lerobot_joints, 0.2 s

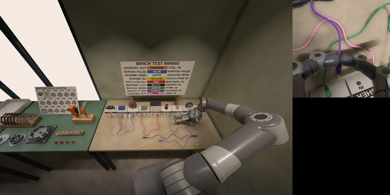R joints 85 67 54 94 -64 63 -97, 474 -369 67, 8 24 -97, 44 86 25, 0, tips 0 -15 158, 30 111 168, 0 6 160, -30 112 167. Torso joints 831. Base. Camera 20 137 906, 71 -17 -68, -23 -97 0
{"j1.pos": 84.6, "j2.pos": 67.3, "j3.pos": 53.8, "j4.pos": 93.6, "j5.pos": -64.3, "j6.pos": 63.1, "j7.pos": -96.9, "grip.pos": 0, "thumb_x.pos": 0.0, "thumb_y.pos": -14.9, "thumb_z.pos": 158.1, "index_x.pos": 30.3, "index_y.pos": 111.1, "index_z.pos": 168.0, "middle_x.pos": 0.0, "middle_y.pos": 5.9, "middle_z.pos": 160.4, "ring_x.pos": -30.3, "ring_y.pos": 112.2, "ring_z.pos": 167.1, "t1.pos": 831.4, "forward.pos": 0.0, "left.pos": 0.0, "turn_left.pos": 0.0}

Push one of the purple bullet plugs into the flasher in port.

{"j1.pos": 79.0, "j2.pos": 71.3, "j3.pos": 53.9, "j4.pos": 87.7, "j5.pos": -64.9, "j6.pos": 67.6, "j7.pos": -109.0, "grip.pos": 0, "thumb_x.pos": 0.0, "thumb_y.pos": -3.9, "thumb_z.pos": 151.1, "index_x.pos": 30.3, "index_y.pos": 113.1, "index_z.pos": 166.0, "middle_x.pos": 0.0, "middle_y.pos": -11.1, "middle_z.pos": 148.4, "ring_x.pos": -30.3, "ring_y.pos": 108.0, "ring_z.pos": 169.8, "t1.pos": 831.4, "forward.pos": 0.1, "left.pos": 0.0, "turn_left.pos": 0.0}
